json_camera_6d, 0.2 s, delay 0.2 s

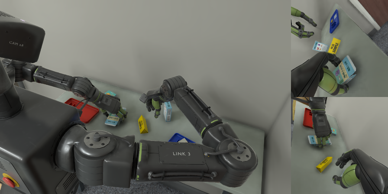R 34 59 924, -1 76 65, -43 -58 69, 28, tips 15 25 125, 24 68 126, 6 68 125, -10 40 66, -21 39 60. L -143 90 1052, 11 51 86, -96 -17 22, 63, tips 15 -8 124, 24 -86 126, 6 -86 125, -10 -40 66, -21 -39 59. Base. Camera 773, 1 -76 -65
{"right": {"position": [0.034, 0.059, 0.924], "rotation": [-0.901, 0.276, -0.335, -0.434, -0.585, 0.685], "gripper": 0.028, "thumb": [0.015, 0.025, 0.125], "index": [0.024, 0.068, 0.126], "middle": [0.006, 0.068, 0.125], "ring": [-0.010, 0.040, 0.066], "little": [-0.021, 0.039, 0.060]}, "left": {"position": [-0.143, 0.090, 1.052], "rotation": [-0.258, 0.845, -0.468, -0.960, -0.170, 0.221], "gripper": 0.063, "thumb": [0.015, -0.008, 0.124], "index": [0.024, -0.086, 0.126], "middle": [0.006, -0.086, 0.125], "ring": [-0.010, -0.040, 0.066], "little": [-0.021, -0.039, 0.059]}, "base": [0.000, 0.000, 0.000]}

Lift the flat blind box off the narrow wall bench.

{"right": {"position": [0.034, 0.059, 0.925], "rotation": [-0.901, 0.276, -0.335, -0.434, -0.585, 0.685], "gripper": 0.028, "thumb": [0.015, 0.025, 0.125], "index": [0.024, 0.068, 0.126], "middle": [0.006, 0.068, 0.125], "ring": [-0.010, 0.040, 0.066], "little": [-0.021, 0.039, 0.059]}, "left": {"position": [-0.142, 0.089, 1.053], "rotation": [-0.253, 0.852, -0.459, -0.962, -0.169, 0.216], "gripper": 0.055, "thumb": [0.015, -0.013, 0.124], "index": [0.024, -0.083, 0.126], "middle": [0.006, -0.081, 0.125], "ring": [-0.010, -0.040, 0.066], "little": [-0.021, -0.039, 0.059]}, "base": [0.000, 0.000, 0.000]}
